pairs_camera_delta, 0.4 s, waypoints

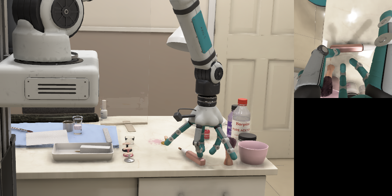R 179 167 1465, -3 98 21, 52 -16 84, 38, tips 0 -26 146, 113 -36 129, 16 22 146, -16 22 146, -113 -36 129. Camera 504, 3 -98 -21

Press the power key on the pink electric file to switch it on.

position x=+0 y=+0 z=+0 rotation rx=+0.2 ry=+0.0 rz=-0.2 grip=+1 thumb thumb_x=+0 thumb_y=-1 thumb_z=+0 index index_x=-1 index_y=+0 index_z=+1 middle middle_x=+0 middle_y=+0 middle_z=+0 ring ring_x=+0 ring_y=+0 ring_z=+0 little little_x=+1 little_y=+0 little_z=+1
